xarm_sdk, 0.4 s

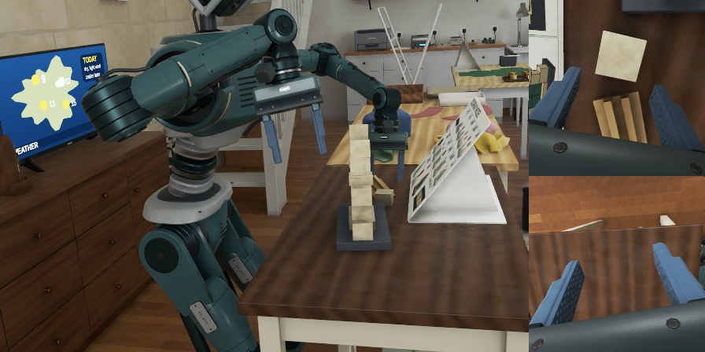R 304 -365 290, 19 -19 -96, -98 -14 -17, 66. L 397 261 70, -2 -20 -98, -99 11 0, 66. Base. Camera 522 -1350 522, -27 93 -26, 96 26 -7
right.set_servo_cartesian([304.1, -365.3, 289.5, -170.2, -12.2, -83.8])
right.set_gripper_position(513)
left.set_servo_cartesian([397.5, 260.7, 69.8, -180.0, -11.9, -96.6])
left.set_gripper_position(512)
base.move(0.0, 0.0, 0.0)

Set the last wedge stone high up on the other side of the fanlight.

right.set_servo_cartesian([304.0, -365.6, 289.6, -170.2, -12.2, -83.8])
left.set_servo_cartesian([396.5, 251.5, 60.9, -179.9, -11.8, -96.4])
